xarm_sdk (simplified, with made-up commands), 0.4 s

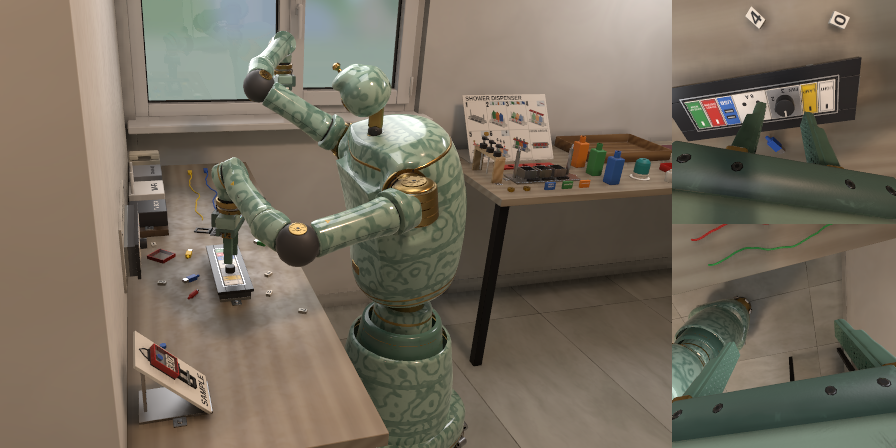R 254 -570 295, 0 0 -100, 0 -100 0, 110. L 519 58 80, 1 0 -100, 38 93 0, 41. Base. Camera 714 1463 789, -29 -87 -40, -95 29 5
right.set_servo_cartesian([254.4, -569.8, 295.5, -180.0, 0.1, 0.0])
right.set_gripper_position(850)
left.set_servo_cartesian([519.1, 57.5, 80.3, 179.8, 0.8, 157.7])
left.set_gripper_position(318)
base.move(0.0, 0.0, 0.0)

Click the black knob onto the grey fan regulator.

right.set_servo_cartesian([254.2, -569.8, 295.6, -180.0, 0.0, 0.0])
left.set_servo_cartesian([470.5, 57.4, 143.0, 179.9, 0.7, 157.7])
